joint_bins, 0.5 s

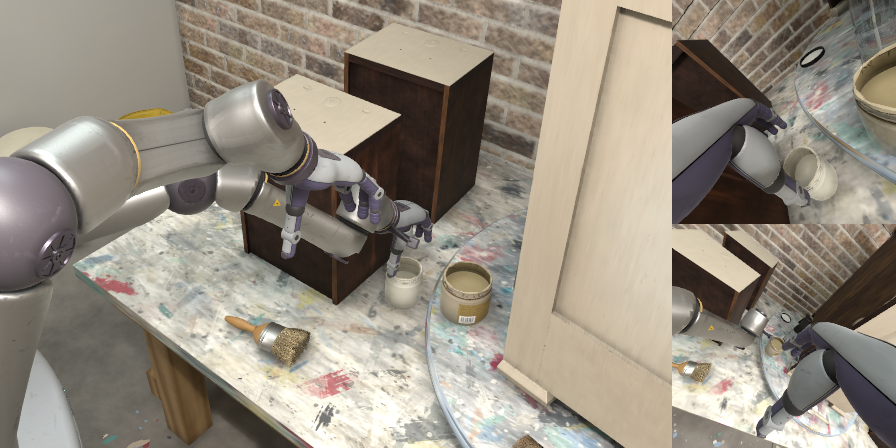R joints -35 22 106 -48 34 48, 516 -25 445, 0 0 -100, 95 30 0, 106, tips 16 -12 136, 28 115 137, 6 116 138, -18 116 134. L joints -5 80 52 -87 38 93, 802 189 121, 11 9 -99, -89 -44 -14, 100, tips 17 7 137, 28 -109 138, 5 -110 138, -17 -110 134. Camera 193 -695 1048, 35 70 -63, 89 -45 0

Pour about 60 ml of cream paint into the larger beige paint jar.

128 128 128 128 128 128 255 128 128 128 128 128 128 128 128 128 128 128 128 133 144 124 109 124 147 193 128 126 128 128 130 128 128 131 128 128 128 128
